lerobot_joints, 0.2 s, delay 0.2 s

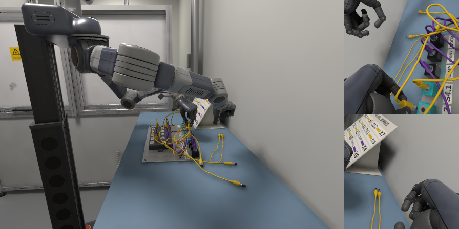R joints 67 82 -105 81 -46 31 131, 569 -262 160, 15 33 -93, 80 51 31, 10, tips 18 29 107, 18 65 108, 6 43 74, -10 40 66, -22 39 59. L joints 3 40 -48 81 37 -68 -22, 513 -85 98, 15 1 -99, -40 91 -5, 0, tips 14 -36 124, 16 -58 125, 7 -45 63, -10 -43 56, -22 -42 51. Torso joints 669. Base. Camera 100 -929 405, 34 90 -26, 93 -36 -1
{"right_j1.pos": 67.3, "right_j2.pos": 82.5, "right_j3.pos": -104.7, "right_j4.pos": 80.6, "right_j5.pos": -45.6, "right_j6.pos": 31.0, "right_j7.pos": 131.3, "right_grip.pos": 10, "right_thumb_x.pos": 17.6, "right_thumb_y.pos": 29.5, "right_thumb_z.pos": 106.6, "right_index_x.pos": 17.6, "right_index_y.pos": 64.8, "right_index_z.pos": 108.1, "right_middle_x.pos": 6.1, "right_middle_y.pos": 43.5, "right_middle_z.pos": 74.4, "right_ring_x.pos": -10.0, "right_ring_y.pos": 40.0, "right_ring_z.pos": 65.7, "right_little_x.pos": -21.5, "right_little_y.pos": 39.2, "right_little_z.pos": 59.3, "left_j1.pos": 3.2, "left_j2.pos": 40.0, "left_j3.pos": -47.6, "left_j4.pos": 80.9, "left_j5.pos": 36.5, "left_j6.pos": -67.5, "left_j7.pos": -22.4, "left_grip.pos": 1, "left_thumb_x.pos": 14.3, "left_thumb_y.pos": -36.0, "left_thumb_z.pos": 123.6, "left_index_x.pos": 15.7, "left_index_y.pos": -58.3, "left_index_z.pos": 125.1, "left_middle_x.pos": 6.6, "left_middle_y.pos": -44.6, "left_middle_z.pos": 63.0, "left_ring_x.pos": -9.8, "left_ring_y.pos": -42.8, "left_ring_z.pos": 55.7, "left_little_x.pos": -22.2, "left_little_y.pos": -42.0, "left_little_z.pos": 51.0, "t1.pos": 669.4, "forward.pos": 0.0, "left.pos": 0.0, "turn_left.pos": 0.0}

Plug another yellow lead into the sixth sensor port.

{"right_j1.pos": 67.3, "right_j2.pos": 82.5, "right_j3.pos": -104.7, "right_j4.pos": 80.6, "right_j5.pos": -45.6, "right_j6.pos": 31.0, "right_j7.pos": 131.3, "right_grip.pos": 10, "right_thumb_x.pos": 17.6, "right_thumb_y.pos": 29.6, "right_thumb_z.pos": 106.6, "right_index_x.pos": 17.6, "right_index_y.pos": 64.7, "right_index_z.pos": 108.1, "right_middle_x.pos": 6.2, "right_middle_y.pos": 43.9, "right_middle_z.pos": 74.1, "right_ring_x.pos": -10.1, "right_ring_y.pos": 40.1, "right_ring_z.pos": 65.5, "right_little_x.pos": -20.7, "right_little_y.pos": 39.5, "right_little_z.pos": 59.8, "left_j1.pos": 3.5, "left_j2.pos": 38.3, "left_j3.pos": -48.0, "left_j4.pos": 79.8, "left_j5.pos": 35.8, "left_j6.pos": -65.2, "left_j7.pos": -23.5, "left_grip.pos": 0, "left_thumb_x.pos": 17.9, "left_thumb_y.pos": -59.9, "left_thumb_z.pos": 113.5, "left_index_x.pos": 20.8, "left_index_y.pos": -34.0, "left_index_z.pos": 113.8, "left_middle_x.pos": 6.6, "left_middle_y.pos": -44.6, "left_middle_z.pos": 63.1, "left_ring_x.pos": -9.8, "left_ring_y.pos": -43.0, "left_ring_z.pos": 55.3, "left_little_x.pos": -21.7, "left_little_y.pos": -41.5, "left_little_z.pos": 51.1, "t1.pos": 669.5, "forward.pos": 0.1, "left.pos": -0.1, "turn_left.pos": 0.0}
